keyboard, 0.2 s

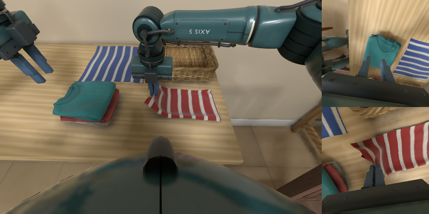R -22 360 346, 1 100 0, 100 -1 -9, 3. L -293 243 297, 14 99 -1, 4 1 100, 28. Base. Head 0 52. Camera 425, 0 79 62, 100 0 0

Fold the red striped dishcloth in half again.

R> d17 r19 s1 j1 z2
